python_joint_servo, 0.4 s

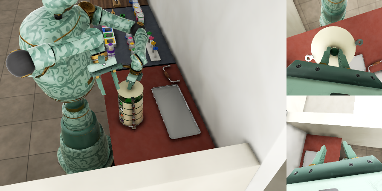R joints 150 45 -123 126 -120 110 -107, 405 -273 1353, 43 -37 -82, -65 -76 0, 54. L joints 72 21 -82 98 -135 119 36, 367 56 1068, -24 1 -97, 0 100 1, 25. Torso joints 484. Base. Camera 777 -999 2134, -21 67 -71, 95 32 2
right.servo_j([2.617, 0.790, -2.152, 2.191, -2.102, 1.915, -1.869])
right.gripper.move(0.054)
left.servo_j([1.255, 0.370, -1.436, 1.718, -2.364, 2.080, 0.635])
left.gripper.move(0.025)
torso.move(0.484)
base.move(0.000, 0.000, 0.000)

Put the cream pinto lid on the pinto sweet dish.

left.servo_j([1.256, 0.367, -1.436, 1.711, -2.366, 2.076, 0.632])
left.gripper.move(0.000)
